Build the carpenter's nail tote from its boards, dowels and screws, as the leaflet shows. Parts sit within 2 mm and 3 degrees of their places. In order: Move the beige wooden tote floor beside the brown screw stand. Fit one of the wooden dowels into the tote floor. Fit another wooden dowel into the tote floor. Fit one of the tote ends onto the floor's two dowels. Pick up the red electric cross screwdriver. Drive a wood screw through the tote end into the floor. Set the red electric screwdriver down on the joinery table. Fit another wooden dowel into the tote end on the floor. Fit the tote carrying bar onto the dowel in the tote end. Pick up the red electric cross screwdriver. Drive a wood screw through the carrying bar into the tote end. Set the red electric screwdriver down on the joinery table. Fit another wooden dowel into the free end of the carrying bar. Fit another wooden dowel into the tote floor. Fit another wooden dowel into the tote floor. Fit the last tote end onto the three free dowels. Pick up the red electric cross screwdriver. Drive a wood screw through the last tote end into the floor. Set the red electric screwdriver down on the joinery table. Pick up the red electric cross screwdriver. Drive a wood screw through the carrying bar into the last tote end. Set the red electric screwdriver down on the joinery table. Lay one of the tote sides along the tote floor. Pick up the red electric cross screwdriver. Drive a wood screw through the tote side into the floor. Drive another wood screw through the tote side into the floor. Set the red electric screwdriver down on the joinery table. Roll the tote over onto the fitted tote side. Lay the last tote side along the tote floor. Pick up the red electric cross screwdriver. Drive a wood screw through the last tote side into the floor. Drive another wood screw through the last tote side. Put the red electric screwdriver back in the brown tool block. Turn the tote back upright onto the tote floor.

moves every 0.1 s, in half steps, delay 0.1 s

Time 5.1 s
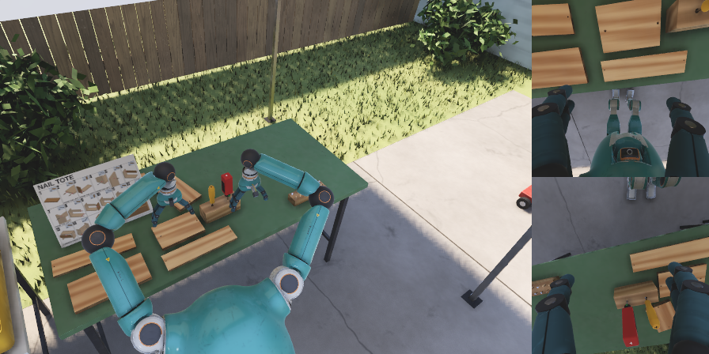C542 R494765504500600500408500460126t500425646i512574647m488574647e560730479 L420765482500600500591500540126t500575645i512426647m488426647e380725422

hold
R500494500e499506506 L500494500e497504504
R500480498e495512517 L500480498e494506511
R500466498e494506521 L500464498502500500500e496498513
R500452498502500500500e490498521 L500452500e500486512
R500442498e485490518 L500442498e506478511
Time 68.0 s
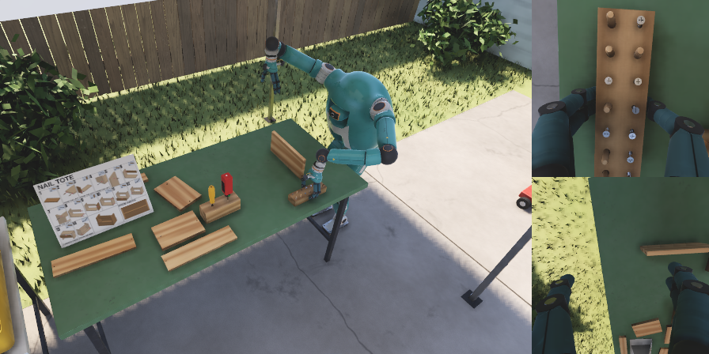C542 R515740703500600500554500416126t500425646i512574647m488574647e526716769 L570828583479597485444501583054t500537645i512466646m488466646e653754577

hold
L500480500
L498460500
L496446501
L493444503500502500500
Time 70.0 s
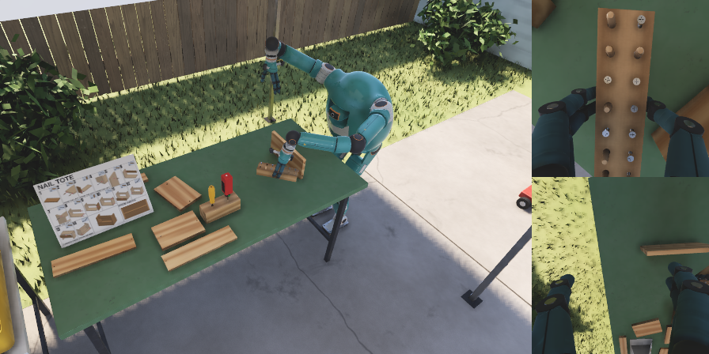C542 R515740703500600500554500416126t500425646i512574647m488574647e526716769 L527806599475597507529501596054t500537645i512466646m488466646e614751593

L472514546500536500500
L477518551500538500500
L482522556500538500500
L488528559500536500500e476512524
L494532560500536500500e480514523
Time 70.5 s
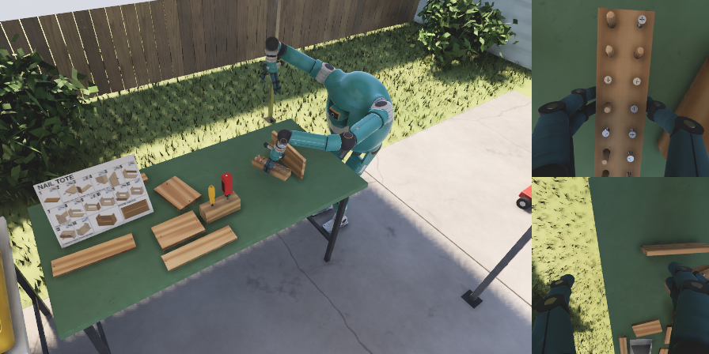C542 R515740703500600500554500416126t500425646i512574647m488574647e526716769 L520811613480597515560500580054t500537645i512466646m488466646e606755601

L494532560500536500500e480516525
L494532560500536500500e479518529
L496538548500530500500e481522525
L497536532500520500500e488520520
L499536516500510500500e494518513
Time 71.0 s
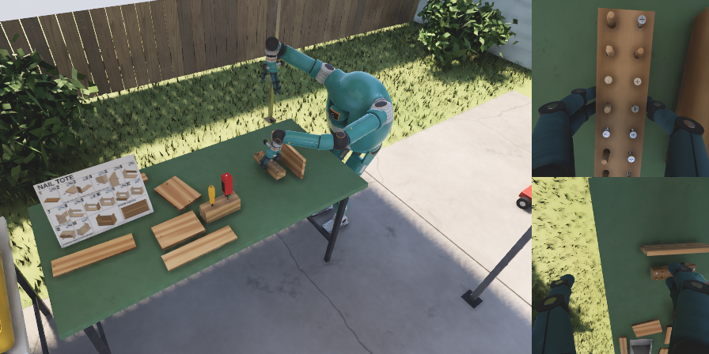C542 R515740703500600500554500416126t500425646i512574647m488574647e526716769 L518821628485597520581500558054t500537645i512466646m488466646e601760608

L501530506e499514508
L502524500
L500516500
L500508500
hold
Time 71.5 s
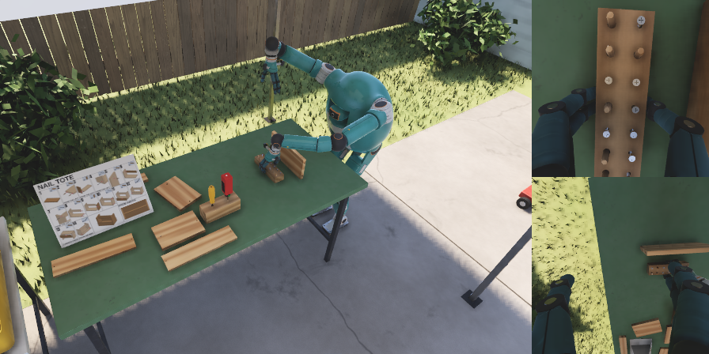C542 R515740703500600500554500416126t500425646i512574647m488574647e526716769 L518828629486597521583500556054t500537645i512466646m488466646e600763610

hold
L500502500t500487498i500510499m500510499
Lt500501500i500501500m500501500
Lt500501500i500499500m500499500
Lt500502500i500497500m500497500
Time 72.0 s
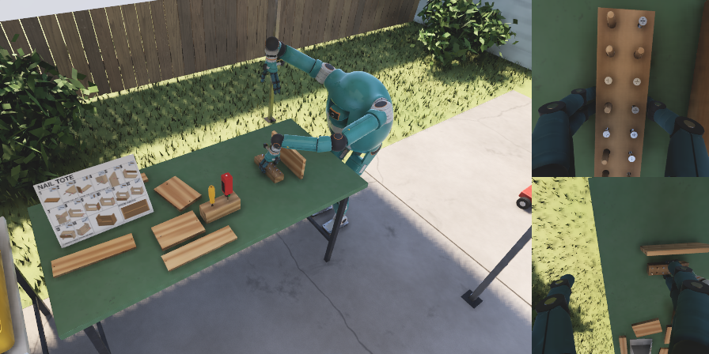C542 R515740703500600500554500416126t500425646i512574647m488574647e526716769 L518828629486597521583500556057t500538645i512465647m488465647e600763610

Lt500503500i500496500m500496500
Lt500507500i500491500m500491500
L500500500t500513500i500487500m500487500
Lt500510500
hold
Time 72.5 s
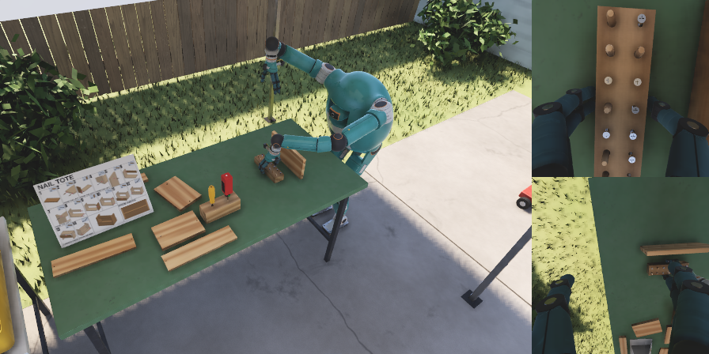C542 R515740703500600500554500416126t500425646i512574647m488574647e526716769 L518828629486597521583500556077t500548646i512454647m488454647e600763610

hold
hold
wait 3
L500482500t500490500i500508500m500509500
L500464500t500486500i500512500m500512500
L500448498t500488500i500512500m500512500
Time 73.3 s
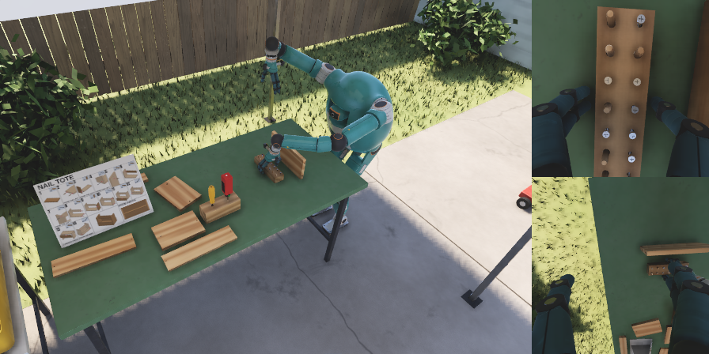C542 R515740703500600500554500416126t500425646i512574647m488574647e526716769 L518826629486597521583500556076t500547646i512453647m488454647e600762609

L503444496i500512500m500512500
L504452489496504499500t500493500i500512500m500512500
L507468483488508500500t500489500i500512500m500512500
L510484475480514499500t500488500i500512500m500512500
L513490472476518498500t500488500i500512500m500512500
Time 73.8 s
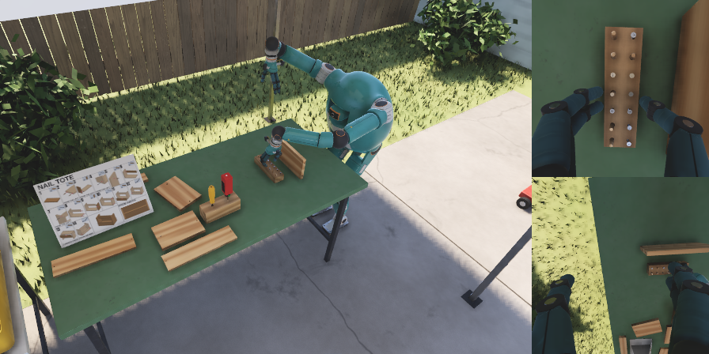C542 R515740703500600500554500416126t500425646i512574647m488574647e526716769 L520814626486598515585504552043t500532646i512471647m488472647e601755607

L516498468474520498500t500488500i500512500m500512500
L516502464472520499500t500496499i500503499m500503499
L517502462472518499500t500482493i500514495m500513495e508480487
L516502464474518500500t500497500i500501500m500501500
L516502464474520498500t500486495i500511497m500511497
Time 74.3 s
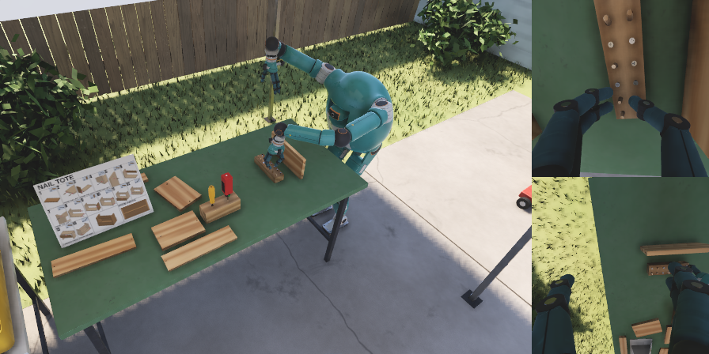C542 R515740703500600500554500416126t500425646i512574647m488574647e526716769 L524814617489599493593513534010t500514643i512487645m488486644e603751604

L516502464472520497500t500504503i500497502m500498502
L516504468474518498500t500494498i500506498m500505498
L513504472478514498500t500506503i500495502m500495502
L507502483488508500500
L503500494
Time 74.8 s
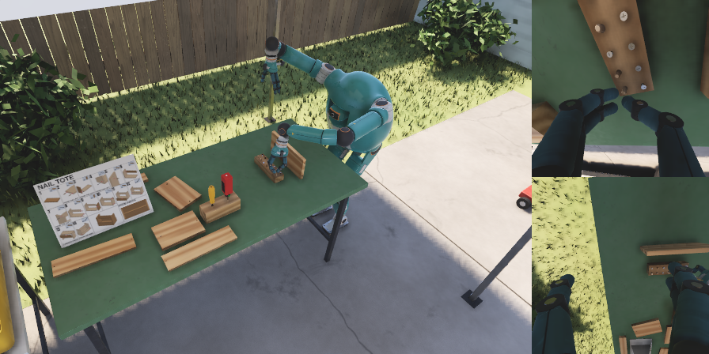C542 R515740703500600500554500416126t500425646i512574647m488574647e526716769 L528814608488595473597517516007t500512644i512488645m488488645e605749601

Li500498501
L500500502500500500500
L500502502
L500510502
L500520502498500502500
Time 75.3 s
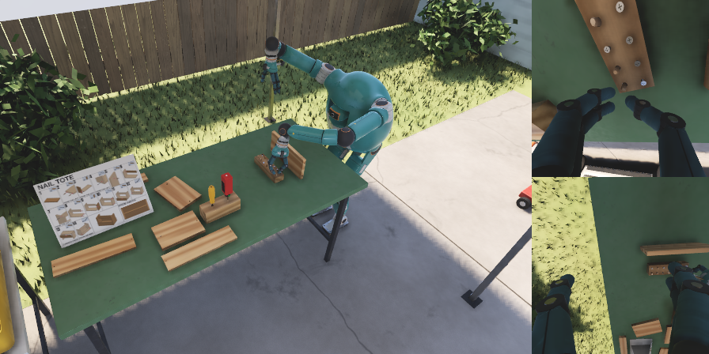C542 R515740703500600500554500416126t500425646i512574647m488574647e526716769 L528815608487595472597517515013t500515645i512485647m488485646e605749601

L500524502
L500520502
L500518500
L500516500
L500514500t500501501
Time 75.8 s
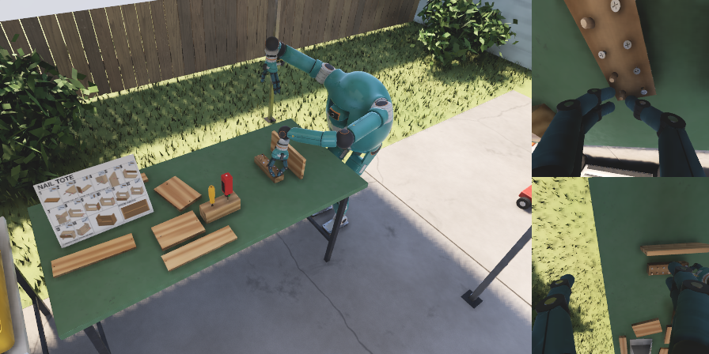C542 R516739703500600500554500416126t500425646i512574647m488574647e526716769 L528819608487595471597518515013t500515645i512485647m488485646e605752602

hold
Lt500503502
hold
Lt500504502
hold
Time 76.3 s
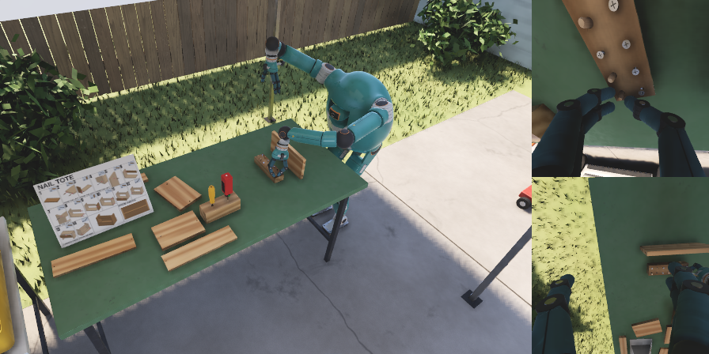C542 R516740703500600500554500416126t500425646i512574647m488574647e526716769 L528820608487595471597518515012t500514644i512485647m488485646e605752602

Li500501500
Lt500498501i500505500m500504500
hold
Lt500498501i500505500m500504500
Lt500498501i500505500m500504500
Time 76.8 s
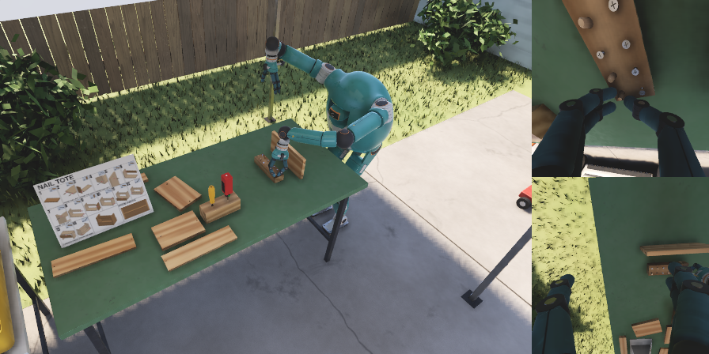C542 R516740703500600500554500416126t500425646i512574647m488574647e526716769 L528820608487595471597518515006t500512644i512489647m488488646e605752602

Lt500498501i500505500m500504500
Lt500497501i500506500m500504500
Lt500502501i500501500m500505500
Lt500501500i500502499m500499500
Lt500497499i500504498m500501499
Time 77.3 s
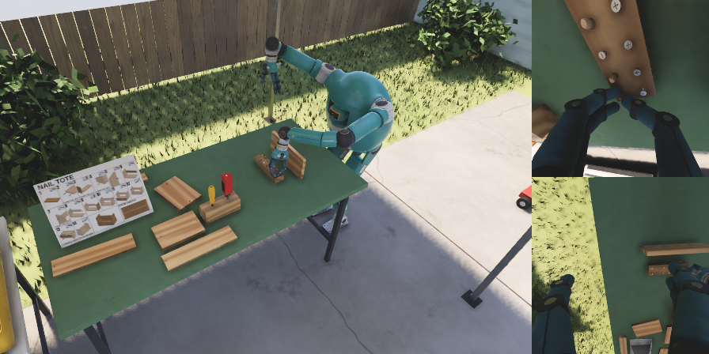C542 R516740703500600500554500416126t500425646i512574647m488574647e526716769 L528820608486595471597519515001t500510645i512491647m488493646e605752602

Lt500496499i500505498m500501499
Lm500502499
hold
hold
hold
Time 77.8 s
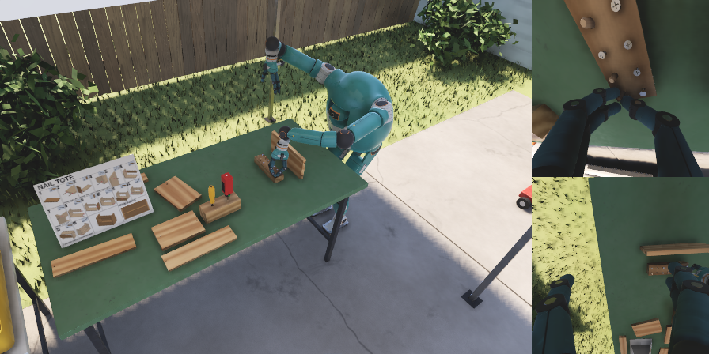C542 R516739703500600500554500416126t500425646i512574647m488574647e526716769 L528820608486595471597519515000t500509645i512491647m488494645e605752602

hold
L502504500
L502498500
L500490500
L500484500t500498499
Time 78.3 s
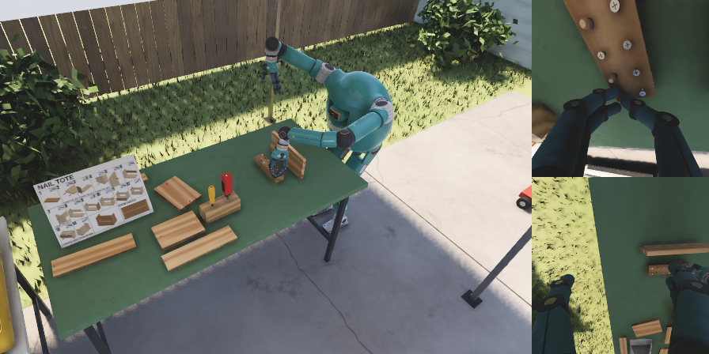C542 R515740703500600500554500416126t500425646i512574647m488574647e526716769 L528819608487595471597518515000t500509645i512491647m488494645e605752601

L500482500t500499499
L500482500
L500480500i500504499
L500478500e500480500
L500474500
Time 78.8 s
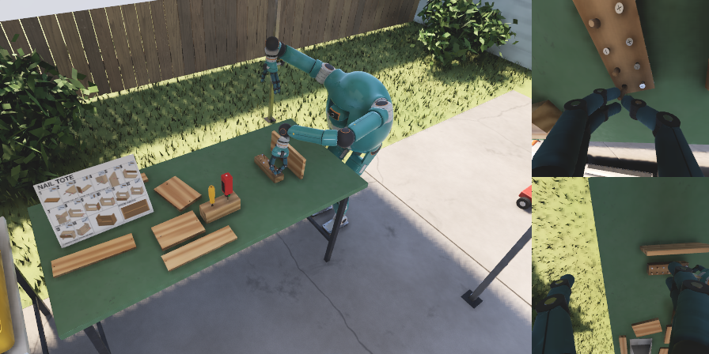C542 R515739703500600500554500416126t500425646i512574647m488574647e526716769 L528814608487595471597518515000t500510645i512492647m488494645e606748601

L500474500
L500486500
hold
L500500500
hold
